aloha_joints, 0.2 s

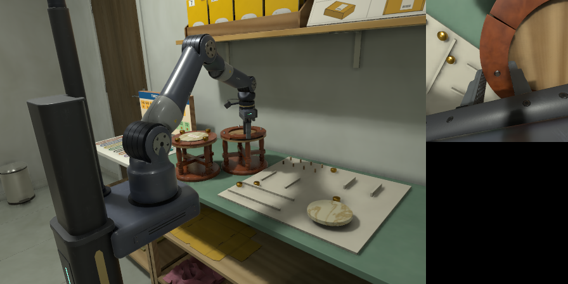R joints -9 53 59 1 68 -134, 623 97 191, -1 2 -100, 60 80 1, 38. Torso joints 574. Base. Camera -372 -746 583, 65 70 -31, 72 -69 -7
[-0.162, 0.928, 1.038, 0.022, 1.186, -2.346, 0.34, 0.574, 0.000, 0.000, 0.000]

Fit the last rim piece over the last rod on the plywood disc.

[-0.161, 0.933, 1.042, 0.026, 1.176, -2.349, 0.00, 0.574, 0.000, 0.000, 0.000]
